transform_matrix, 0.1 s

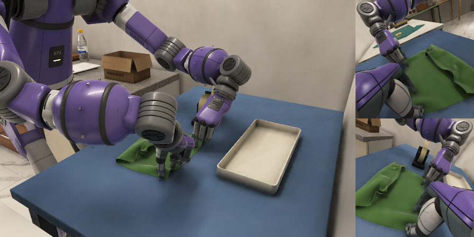R 531 -78 15, -20 1 -98, 2 100 0, 16, tips 16 24 124, 15 69 125, 6 43 74, -10 40 66. L 529 85 15, -20 -1 -98, -5 100 0, 18, tips 16 -23 124, 15 -69 125, 7 -44 75, -10 -40 66. Base. Camera 848 -525 396, -49 76 -42, 84 54 0
right matrix: -0.979 0.020 -0.204 0.531 0.019 1.000 0.007 -0.078 0.204 0.003 -0.979 0.015; gripper: 0.016; thumb: 0.016 0.024 0.124; index: 0.015 0.069 0.125; middle: 0.006 0.043 0.074; ring: -0.010 0.040 0.066
left matrix: -0.977 -0.052 -0.205 0.529 -0.050 0.999 -0.013 0.085 0.205 -0.002 -0.979 0.015; gripper: 0.018; thumb: 0.016 -0.023 0.124; index: 0.015 -0.069 0.125; middle: 0.007 -0.044 0.075; ring: -0.010 -0.040 0.066
base: 0.000 0.000 0.000

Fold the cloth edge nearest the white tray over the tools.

right matrix: -0.978 0.020 -0.207 0.530 0.020 1.000 0.000 -0.075 0.207 -0.004 -0.978 0.011; gripper: 0.011; thumb: 0.015 0.028 0.124; index: 0.014 0.064 0.125
left matrix: -0.977 -0.052 -0.207 0.528 -0.051 0.999 -0.010 0.082 0.207 0.001 -0.978 0.011; gripper: 0.012; thumb: 0.015 -0.027 0.124; index: 0.015 -0.064 0.125
